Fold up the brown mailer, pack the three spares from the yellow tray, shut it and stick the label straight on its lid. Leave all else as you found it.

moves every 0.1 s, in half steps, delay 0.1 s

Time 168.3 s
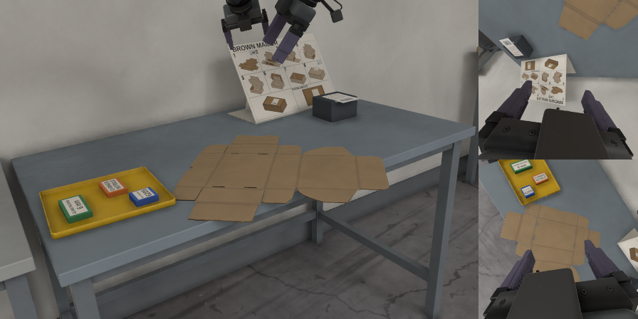C522 R517542515447583516486472595094e624459499 L505543574513577562401517500094e462453474

R500524500e502526500 L500524500e502524502
R500532500e502534500 L500532500e502530500
R500538500e502540500 L500538500e500540500
R500544500e502544500 L500544500e500544500
R500554500e500550500 L498554500e500550500
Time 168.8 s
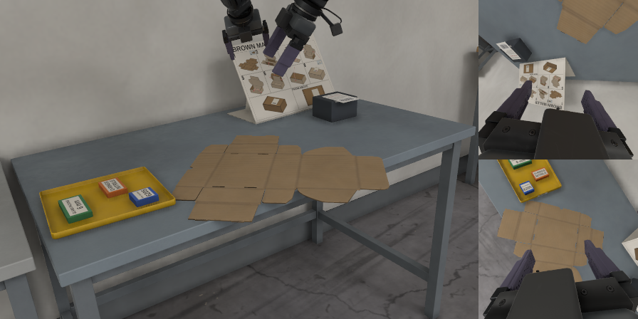C522 R517551515447583516486472595094e624467499 L505552574513577562401517500094e463460474

R500550500e500544500 L500548500e500546500
R500542500e502538502 L500542500e500540500
R500534500e502536500 L500536500e500536500
R500534500e502534500 L500534500e500532498
R500534500e500534500 L500534500e500534500
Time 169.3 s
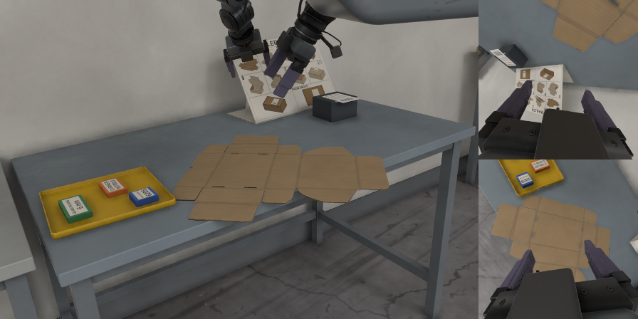C522 R517563515447583516486472595094e624479499 L505564574513577562401517500094e463472474

R500534500e500534500 L500536500e500536500
R500532500e502532500 L500532500e500534500
R500534500e502534500 L500532500e500534500
R500534500e500536500 L500534500e500534500
R500536500e500536500 L500536500e500536500
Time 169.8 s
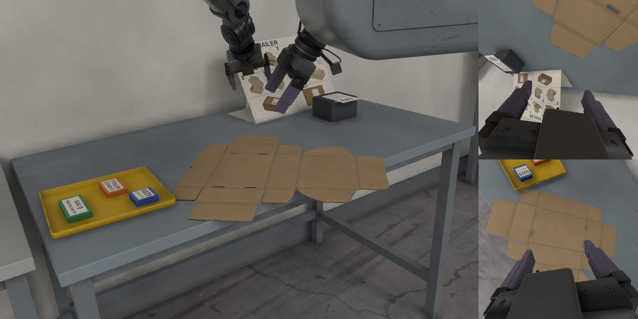C522 R517573515447583516486472595094e624489499 L505574574513577562401517500094e463482474

R500536500e500536500 L500536500e500536500
R500534500e500534500 L500536500e500534498
R500538500e500538500 L500538500e500538500
R500540500e500540500 L502538500e500540500
R500542500e500542500 L500540500e500540500
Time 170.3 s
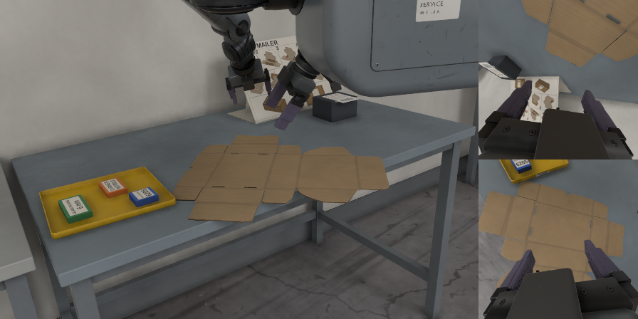C522 R517584515447583516486472595094e624499499 L505585574513577562401517501094e463492474

R498540500e500540500 L500540500e500540498
R498542500e500542500 L500542500e500542498
R500544500e502544500 L500544500e500542498
R502544500e502544500 L500544500e498546498
R500540500e502540500 L500540500e500540498
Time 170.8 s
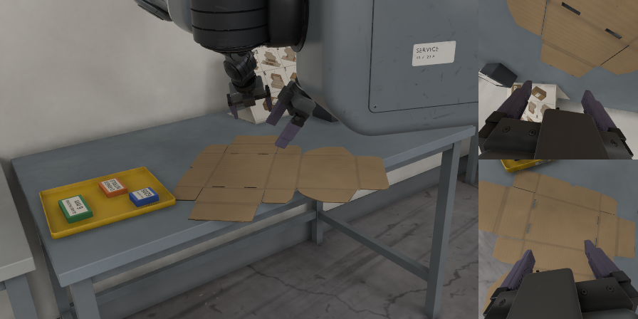C522 R517596515447583516486472595094e624511499 L505597574513577562401517501094e463504474

R500532500e502536500 L498532500e500534500
R500522500e502526500 L500522500e498526498
R500512500e502514500 L500512500e498516498
Re500502502
hold
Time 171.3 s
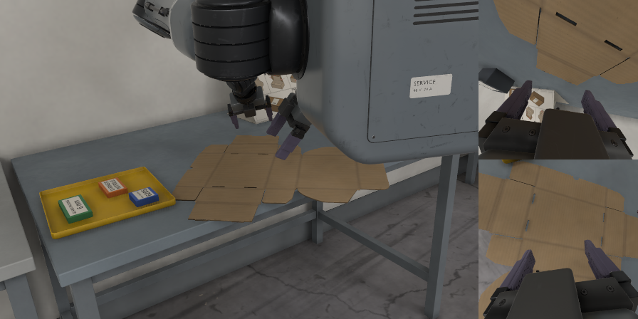C522 R517602515447583516486472595094e625519499 L505603574513577562401517500094e462512474

hold
hold
R500526500 L502526500e498530502
R502550500 L502550500e499548504
R502558498 L502560498
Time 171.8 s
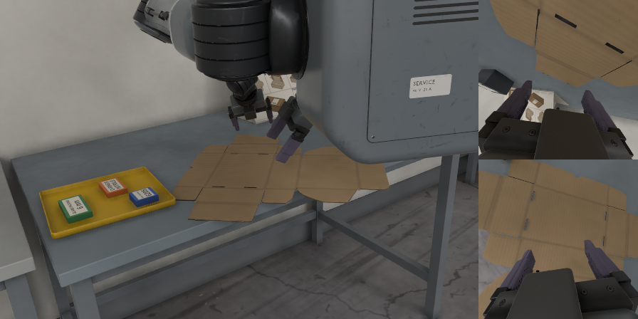C522 R517606515447583516486472595094e624520499 L505607574513577562401517500094e462515474

R502554500 L504554499
R502542502 L502542500
R502528502 L496528501
R506514511502500500500 L482516502500500502500
R513504522504500499500 L470506502501500504500e484516493
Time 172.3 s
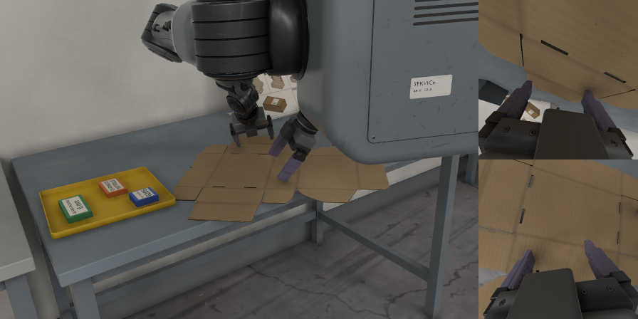C522 R517617515447583516486472595094e623528498 L505618574513577562401517501094e464524474

R518502529506502499500 L461506500
R520504527505502497500 L465506499500498502500
R514504518 L479506496
R508504509
R505504503504500499500
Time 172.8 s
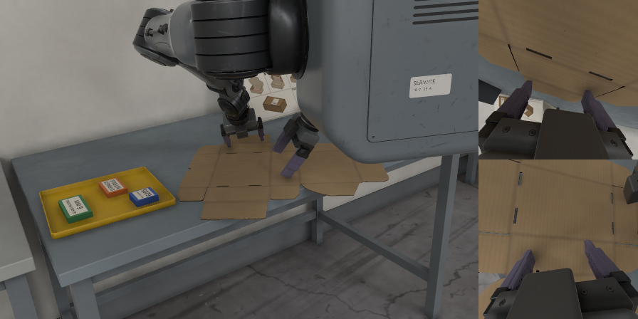C522 R521617520448583518486470594094e625527498 L497618574511577563401514500094e460526473

L500504498
hold
R502498502 L502498498
R500472500 L506472499
R495452497e505466503 L511450504
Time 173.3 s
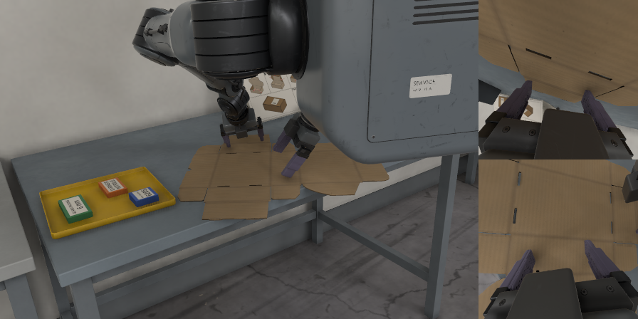C522 R521616520448583519486469594094e625527498 L497618574511577563401514500094e460526472

R493482497500500500500 L512478510500500498500
R493526497 L512526508
R496542493 L510542500
R502532498 L504534497
R503516504 L494516499
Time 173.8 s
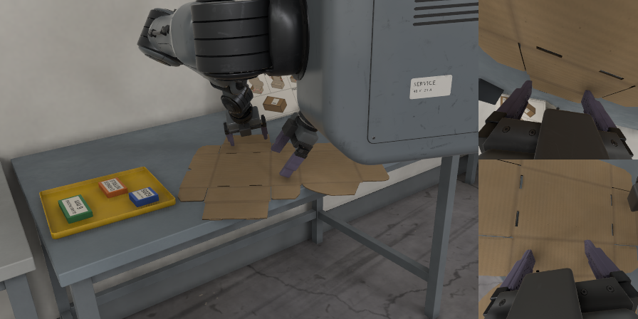C522 R520617519448583519486469594094e624527498 L500618575511577563401515500094e462526473

R503510505 L489510496
R507510505 L486510493
R509508504 L486510491
L488512490498500500500
hold
